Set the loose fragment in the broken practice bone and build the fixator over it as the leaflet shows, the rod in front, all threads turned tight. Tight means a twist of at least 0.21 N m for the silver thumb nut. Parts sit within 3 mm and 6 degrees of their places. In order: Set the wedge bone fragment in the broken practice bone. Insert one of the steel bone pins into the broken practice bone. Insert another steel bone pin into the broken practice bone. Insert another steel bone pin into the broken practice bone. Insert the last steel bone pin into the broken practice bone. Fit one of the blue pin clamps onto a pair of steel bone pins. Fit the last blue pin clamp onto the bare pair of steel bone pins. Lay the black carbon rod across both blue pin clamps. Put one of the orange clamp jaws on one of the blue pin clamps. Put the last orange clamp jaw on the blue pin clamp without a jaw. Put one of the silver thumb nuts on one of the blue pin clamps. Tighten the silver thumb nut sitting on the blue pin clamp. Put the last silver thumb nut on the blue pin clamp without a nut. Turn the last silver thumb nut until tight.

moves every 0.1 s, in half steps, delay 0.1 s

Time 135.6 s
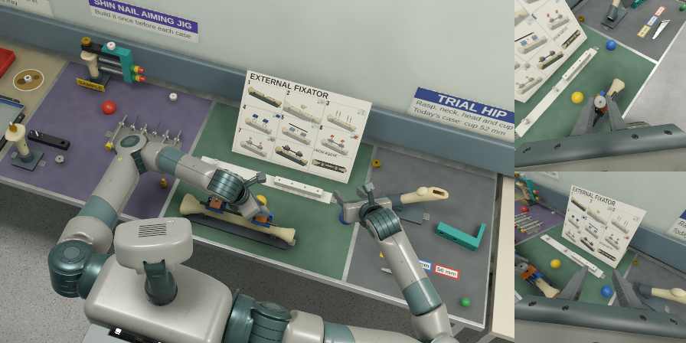C556 R586848470484564575598501521058e628833345 L526868463544587523547500412026e429839489

L497514497
L497514497
L498510499
L498504499
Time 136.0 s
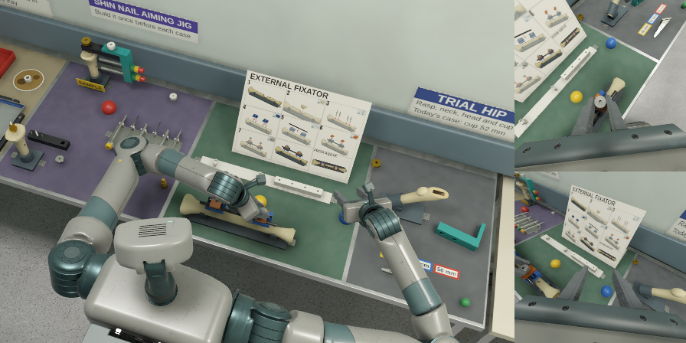C556 R586848470484564575598501521058e628833345 L526871463544587523547500412026e428840488

hold
hold
L498500499500500500516
L498498499499500502500
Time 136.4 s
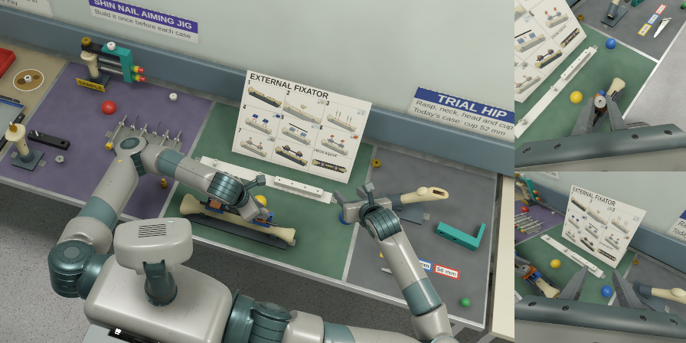C556 R586848470484564575598501521058e628833345 L526871463544586524547500412026e428841488

L498498499498500506500
L497496497494500513500
L497498497489500522500
L497498497483500530500e539444504
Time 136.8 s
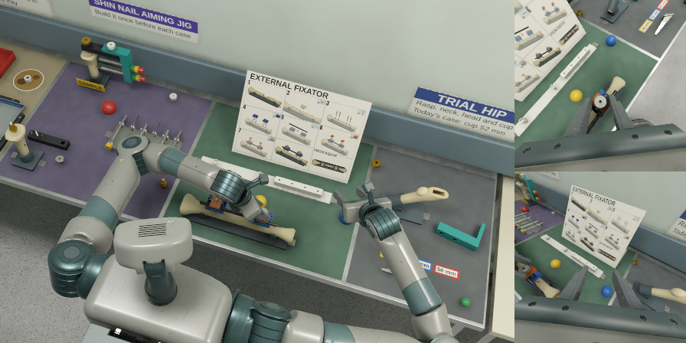C556 R586848470484564575598501521058e628833345 L526871463538590520547500412042e431838488

L496498499481500536500e543424505
L494498498478500539500e548416501
L493500496478500539500e547422497
L494500498479500537500e548430493
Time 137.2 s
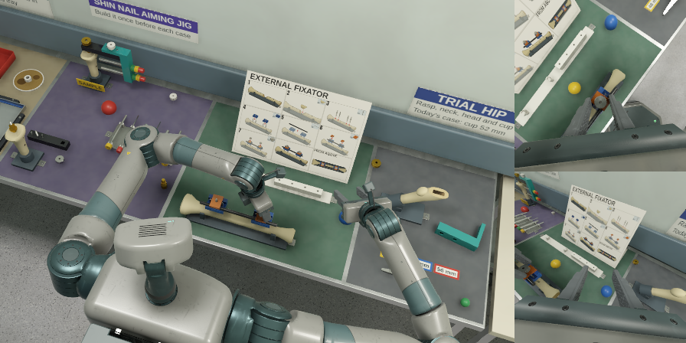C556 R586848470484564575598501521058e628833345 L526871463519598510547500412042e437828489

L494500498483500530500e540440492
L494500498488494521500
L496500499493456512500
L497498497496414505500
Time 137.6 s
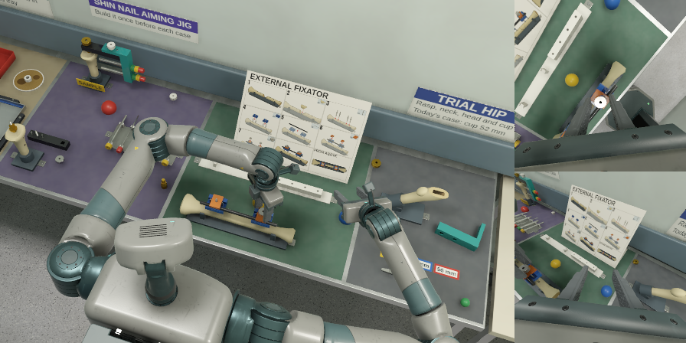C556 R586848470484564575598501521058e628833346 L525872462501600500549500413042e444817488

L497498497499386502500
L497498497501376498500
L498498499503374500500
L498498499502372501500
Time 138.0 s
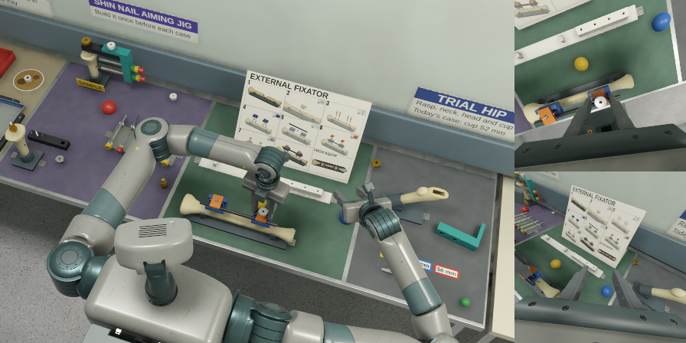C556 R586848470484564575598501521058e628833346 L525872462500600500593500463042e445817487

L498498499500372500500e500488500
L498498499500380500500e499468502
L496498499500416500500
hold
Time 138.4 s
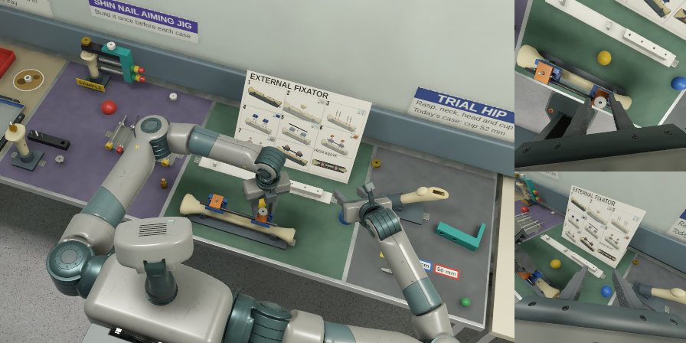C556 R586848470484564575598501521058e628832345 L525872462500600500593500537042e445815487

hold
L498498499500498500500
hold
L498498499500500500460
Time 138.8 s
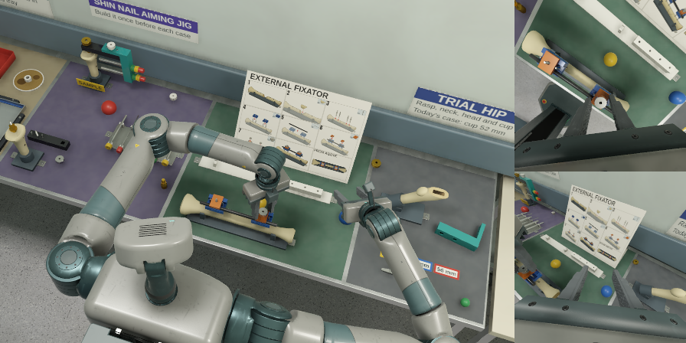C556 R586848470484564575598501521058e628833345 L525872462500600499588501547042e445813488

L498498499500500500460
L498498499500500500472
hold
hold
L496500499
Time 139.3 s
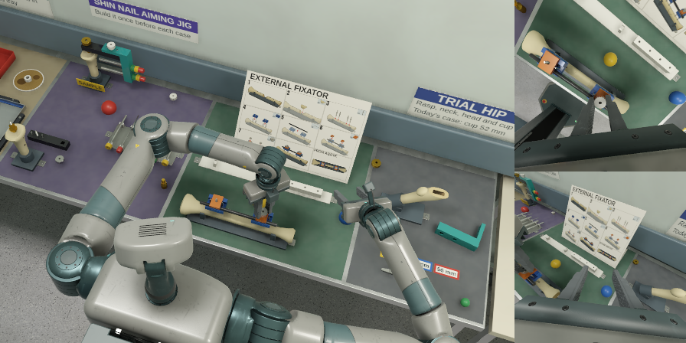C556 R586848470484564575598501521058e628833345 L525872462499600499588501547026e445813487

hold
hold
hold
L498500499
hold
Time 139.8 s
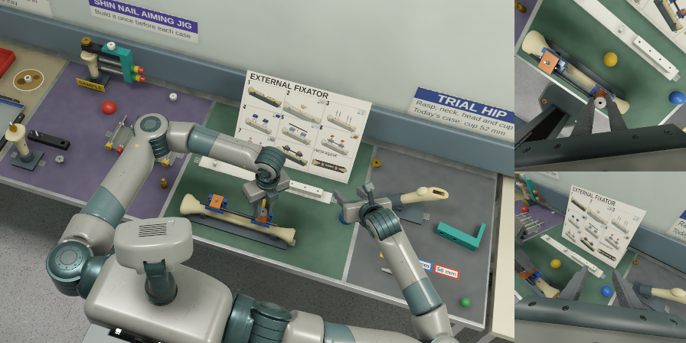C556 R586848470484564575598501521058e628833345 L525872462500600499588501547026e445813488

hold
L498500499501546498500
L498502499501590498500
L498502499500622500500
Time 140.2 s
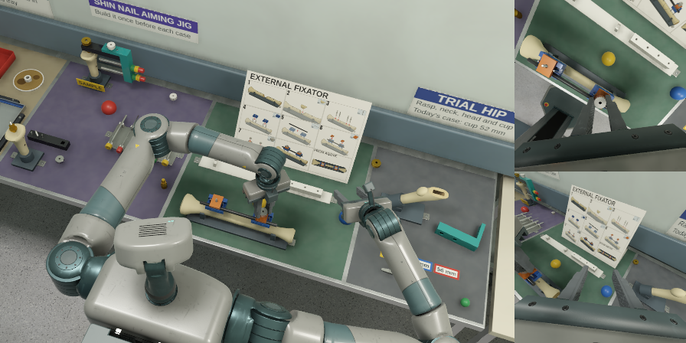C556 R586848470484564575598501521058e628833345 L525872462500600500594501534026e445813488

L498502499500628500500
L497502497498630499500
L497502497498632499500
L497502497498632499500
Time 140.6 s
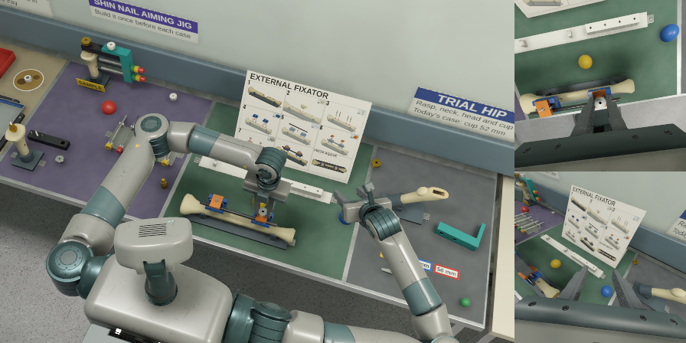C556 R586848470484564575598501521058e628833345 L525872462499600500591501458026e445813487

L498502499498632499500
L498502499498632499500
L497502497498632499500
L497502497500632500500
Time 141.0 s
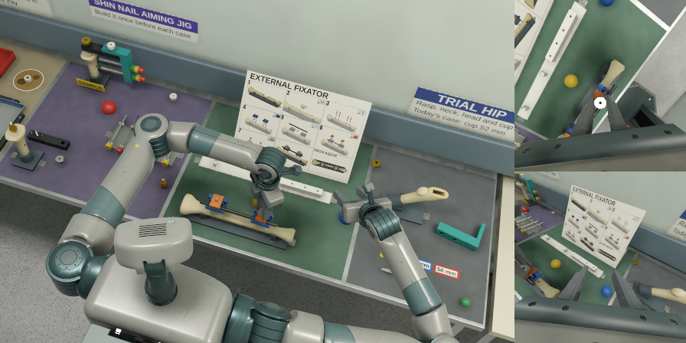C556 R586848470484564575598501521058e628833345 L526872462500600500533500406026e445813487

L497502497500632500500
L497500497500632500500
L497500497498632499500
L497500497499632502500
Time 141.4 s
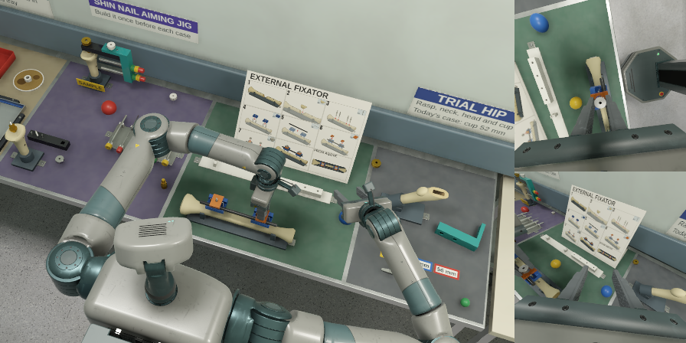C556 R586848470484564575598501521058e628833345 L526872462500600500455500411026e445813488

L497500497499632502500
L497500497499632502500
L496500499500632500500
L496500499500632500500
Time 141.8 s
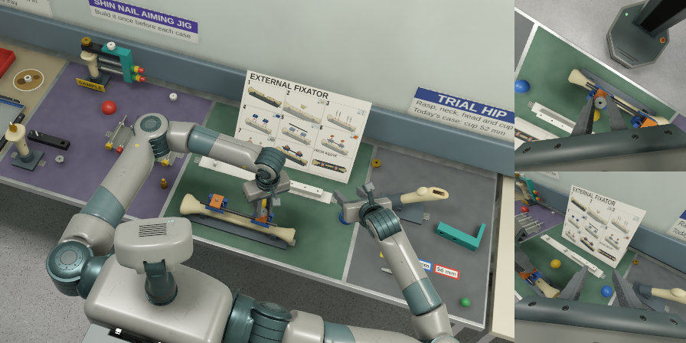C556 R586848470484564575598501521058e628833345 L526872462500600500404500471026e445813488

L496500499500630500500
L497500497499630502500
L497500497500630503500
L497500497502630501500
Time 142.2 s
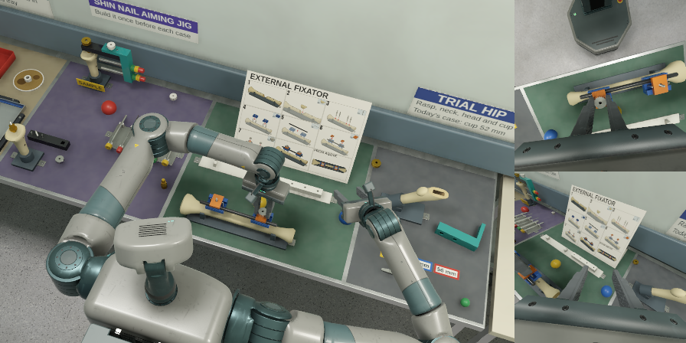C556 R586848470484564575598501521058e628833345 L525872462500600499413501549026e444813488

L497500500500630500500
L497500500500632500500
L497500500500624500500
L497500497500586500500
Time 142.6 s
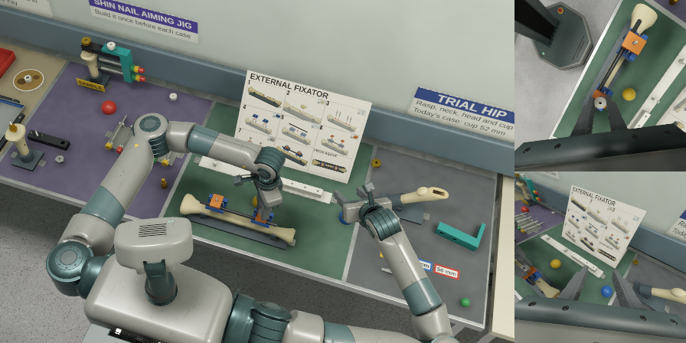C556 R586848470484564575598501521058e628833345 L525872462500600499474501597026e444813488

L497500497502544501500
hold
hold
hold
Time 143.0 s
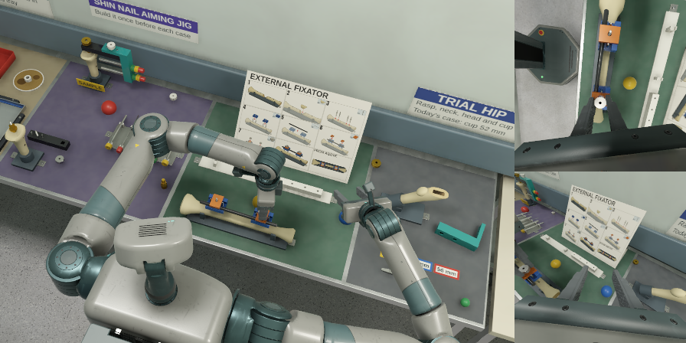C556 R586848470484564575598501521058e628833345 L525872462500600500503500600026e445813488

L497500500500498500512
hold
hold
L497498497500500500500
